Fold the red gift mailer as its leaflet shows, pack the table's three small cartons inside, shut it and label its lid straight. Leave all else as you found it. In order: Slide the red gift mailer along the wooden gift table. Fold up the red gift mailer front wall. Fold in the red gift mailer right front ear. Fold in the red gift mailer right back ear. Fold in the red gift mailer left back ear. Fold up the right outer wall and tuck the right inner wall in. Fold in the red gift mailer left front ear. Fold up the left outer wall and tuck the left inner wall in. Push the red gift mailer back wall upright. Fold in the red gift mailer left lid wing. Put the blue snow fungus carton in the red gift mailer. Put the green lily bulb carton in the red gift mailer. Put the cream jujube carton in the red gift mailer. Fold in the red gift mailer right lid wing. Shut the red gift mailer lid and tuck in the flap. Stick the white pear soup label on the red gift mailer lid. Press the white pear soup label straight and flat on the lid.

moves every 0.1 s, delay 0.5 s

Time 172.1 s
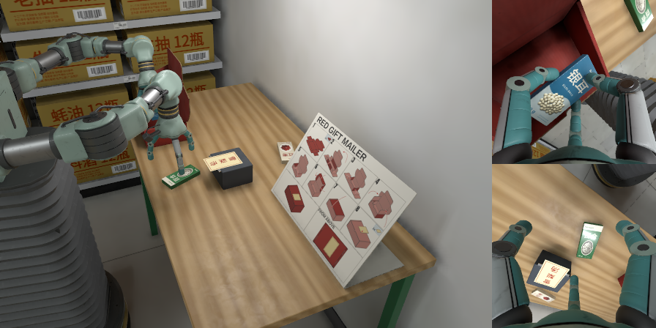C536 R446675502501600499459502591136t500424647i566538647m435538647e421615436 L413681594517590459535456418052t500529645i533485646m467486646e332630624

hold
hold
hold
hold
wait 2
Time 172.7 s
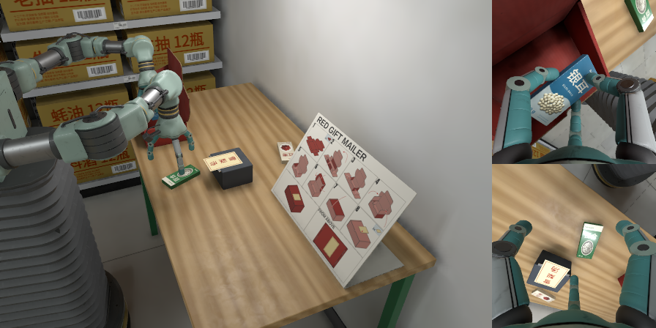C536 R446675502501600499459502591136t500424647i566538647m435538647e421615436 L413681594517590459536456418052t500529645i533485646m467486646e332630624

hold
L499499499
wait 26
L499509499
L499520499
L499531499
L499534499
L499535498
L499534498
L499529498
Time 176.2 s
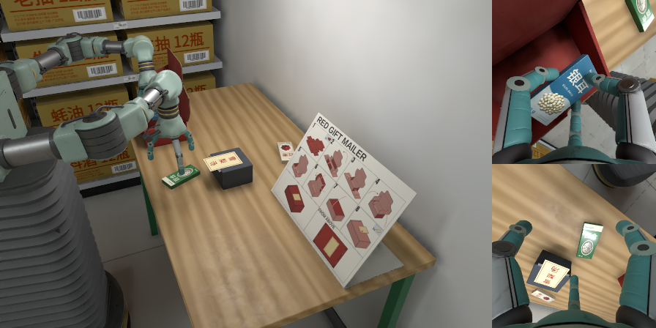C536 R446675502501600499459502591136t500424647i566538647m435538647e421615436 L413681594517590459536456418052t500529645i533485646m467486646e332630624

L499523499
L499517499
L499513499
L499508499
